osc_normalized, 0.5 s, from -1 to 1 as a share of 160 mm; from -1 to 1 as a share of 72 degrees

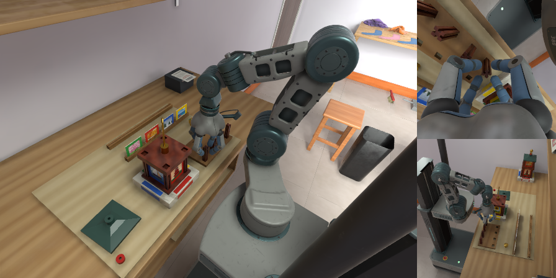R 339 -85 89, 0 0 -100, -6 100 0, 34, tips 0 -27 157, 26 0 158, 0 27 158, -26 0 158. Base. Camera 31 381 655, 40 -61 -68, -80 -60 8

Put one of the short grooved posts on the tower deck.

[0.001, -0.002, -0.004, 0.000, 0.000, 0.000, 0.70, 0.000, 0.028, -0.001, -0.032, 0.000, -0.003, 0.000, -0.033, 0.003, 0.035, 0.000, 0.001, 0.000, 0.000, 0.000]
